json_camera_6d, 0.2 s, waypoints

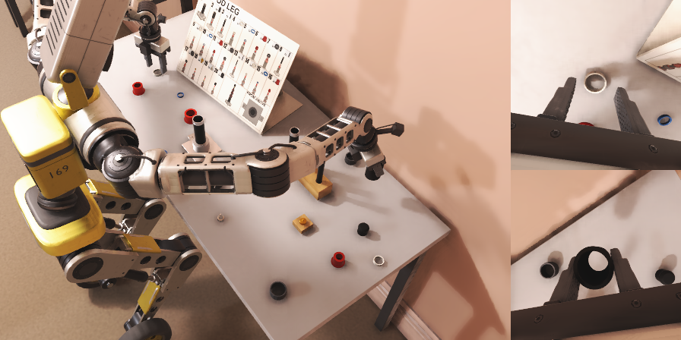R 319 -13 1369, 40 48 78, 26 76 -60, 39. L -334 -352 1745, -1 62 79, 84 43 -33, 52. Base. Camera 1186, 0 -62 -78
{"right": {"position": [0.319, -0.013, 1.369], "rotation": [0.880, -0.440, -0.178, 0.257, 0.757, -0.600], "gripper": 0.039}, "left": {"position": [-0.334, -0.352, 1.745], "rotation": [0.543, -0.659, 0.521, 0.839, 0.431, -0.331], "gripper": 0.052}, "base": [0.000, 0.000, 0.000]}

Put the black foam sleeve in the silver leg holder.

{"right": {"position": [0.278, -0.058, 1.362], "rotation": [0.874, -0.462, -0.150, 0.295, 0.750, -0.592], "gripper": 0.039}, "left": {"position": [-0.334, -0.352, 1.745], "rotation": [0.543, -0.659, 0.520, 0.839, 0.431, -0.331], "gripper": 0.052}, "base": [0.000, 0.000, 0.000]}
